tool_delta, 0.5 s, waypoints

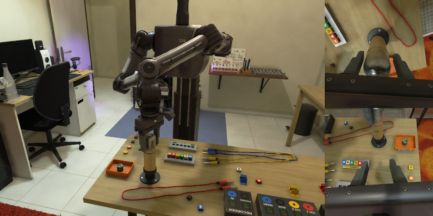R -28 400 927, -5 71 -70, -100 0 7, 44. L -41 448 726, 0 100 1, -63 0 -78, 62. Base. Camera 607, 1 38 93, 100 -1 0

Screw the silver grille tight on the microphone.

R499500499500500500500 L499499498500500446500 B500500500
